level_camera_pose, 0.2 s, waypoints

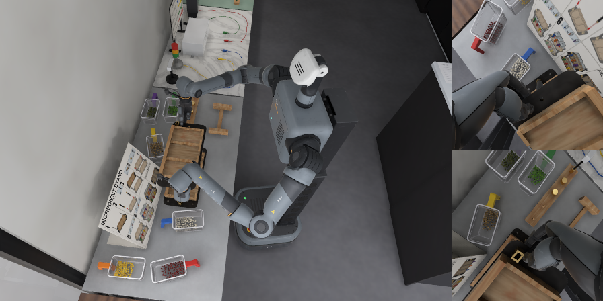R -173 1232 961, -8 65 -76, 5 76 64, 0, tips 17 45 121, 25 62 124, 6 61 124, -14 43 56. L -140 1236 603, 7 64 76, 6 -77 64, 0, tips 16 -40 122, 24 -58 125, 6 -56 124, -14 -43 56. Base. Camera 1462, 4 84 55, 100 -5 0
R457808490492565424505576564000t500500500i500500500m500500500r500500500 L465809401507564576506423564000t500500500i500500500m500500500r500500500 B500500500

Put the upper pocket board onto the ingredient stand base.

R457808491491565425505576565000t504524488i499482493m500479487 L465809401507565575507424565000t506471485i498521491m500519487
